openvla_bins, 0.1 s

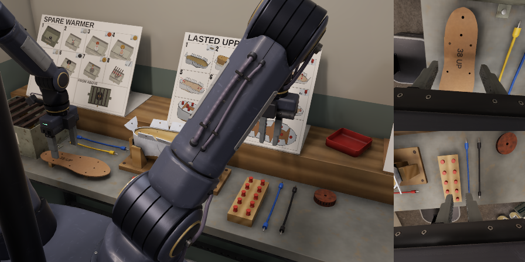R 177 18 974, 0 87 48, 92 20 -34, 22. L -398 50 1195, -1 88 48, 40 -44 80, 74. Base. Camera 689, 1 -87 -49

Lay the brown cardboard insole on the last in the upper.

128 128 128 128 128 128 50 128 135 132 128 128 128 171 128 128 128
